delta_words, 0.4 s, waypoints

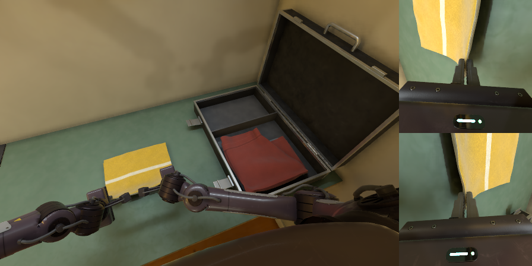R -113 701 316, -19 85 49, -30 -53 79, 4. L -322 701 239, -18 85 50, 30 53 -79, 4. Base. Head -20 52. Camera 760, 0 79 61, 100 0 0

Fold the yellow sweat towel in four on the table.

R right 13 down 25 near 35 tipnear 1 tipright 1 close 4 L right 13 down 25 near 36 tipnear 2 tipright 1 close 4 B500500500
